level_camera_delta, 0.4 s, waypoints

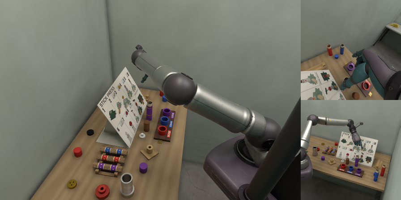R 34 554 963, -17 91 38, 94 4 33, 72, tips 15 -12 123, 15 105 124, 6 44 74, -10 40 66, -21 39 59. Base. Camera 834, 2 58 81, 100 -4 0

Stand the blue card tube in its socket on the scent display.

R558608586485452539499t500500500i500500501m500500500r500500500l501499500 B500500500
